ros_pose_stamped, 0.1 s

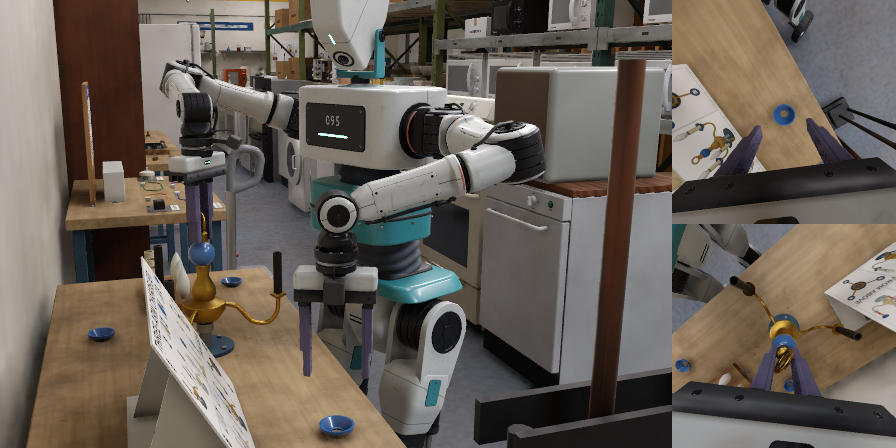R 436 -79 251, 0 0 -100, 92 40 0, 25. L 447 377 116, 0 0 -100, -71 71 0, 82. Base. Camera 1129 1210 597, -62 -76 -22, -77 63 0
right_pose: {position: {x: 0.4357, y: -0.0786, z: 0.2512}, orientation: {x: -0.548, y: -0.836, z: 0.000, w: 0.001}}
right_gripper: {position: 0.0254}
left_pose: {position: {x: 0.4472, y: 0.3774, z: 0.1156}, orientation: {x: -0.382, y: 0.924, z: 0.002, w: 0.000}}
left_gripper: {position: 0.0820}
base: {forward: 0.0000, left: 0.0000, turn_left: 0.000}

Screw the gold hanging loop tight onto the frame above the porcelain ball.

right_pose: {position: {x: 0.4365, y: -0.0784, z: 0.2512}, orientation: {x: -0.556, y: -0.831, z: -0.001, w: 0.001}}
right_gripper: {position: 0.0163}
left_pose: {position: {x: 0.4472, y: 0.3775, z: 0.1153}, orientation: {x: -0.382, y: 0.924, z: 0.002, w: 0.000}}
base: {forward: 0.0001, left: 0.0000, turn_left: 0.000}
